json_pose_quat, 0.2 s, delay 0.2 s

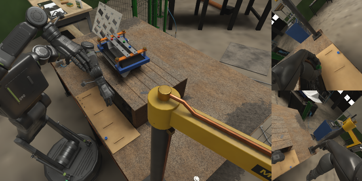R 431 71 638, -1 0 -100, 100 0 -1, 96, tips 15 -12 123, 21 106 124, 4 106 125, -13 107 122, -28 104 102. L 421 208 210, 0 0 -100, -83 56 0, 9, tips 15 -34 124, 25 -58 125, 7 -58 125, -10 -43 56, -22 -42 51. Base. Camera 885 -399 1090, -27 63 -73, 94 33 -5
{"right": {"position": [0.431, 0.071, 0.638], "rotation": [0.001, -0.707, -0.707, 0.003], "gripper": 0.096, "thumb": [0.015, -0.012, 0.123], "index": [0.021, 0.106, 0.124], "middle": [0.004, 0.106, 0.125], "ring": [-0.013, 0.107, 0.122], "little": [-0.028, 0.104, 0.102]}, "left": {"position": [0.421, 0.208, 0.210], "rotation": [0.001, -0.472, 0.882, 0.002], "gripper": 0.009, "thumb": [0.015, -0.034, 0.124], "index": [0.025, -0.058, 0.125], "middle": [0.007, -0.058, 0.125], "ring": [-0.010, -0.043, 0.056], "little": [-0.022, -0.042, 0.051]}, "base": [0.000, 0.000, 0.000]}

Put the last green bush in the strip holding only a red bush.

{"left": {"position": [0.386, 0.281, 0.274], "rotation": [-0.001, -0.466, 0.885, 0.003], "gripper": 0.000, "thumb": [0.017, -0.048, 0.119], "index": [0.023, -0.050, 0.123], "middle": [0.006, -0.051, 0.122], "little": [-0.021, -0.042, 0.052]}}
